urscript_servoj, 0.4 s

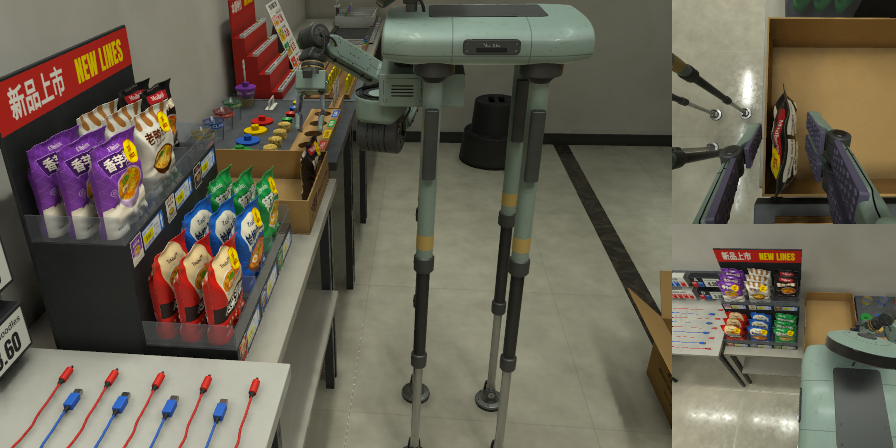R joints 103 85 -49 133 -39 102 -44, 430 -85 1005, 0 50 -87, 100 0 0, 46. Torso joints 601. Base. Camera 122 1597 1568, 13 -88 -46, -99 -13 -3
servoj([1.7923, 1.4831, -0.8558, 2.3199, -0.6792, 1.7847, -0.7700])
rq_move(156)
set_torso([0.601])
set_base([0.000, 0.000, 0.0000])

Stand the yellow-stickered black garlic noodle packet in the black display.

servoj([1.8271, 1.4323, -0.9326, 2.3747, -0.7504, 1.7645, -0.8028])
set_torso([0.598])
set_base([0.000, 0.000, -0.0001])
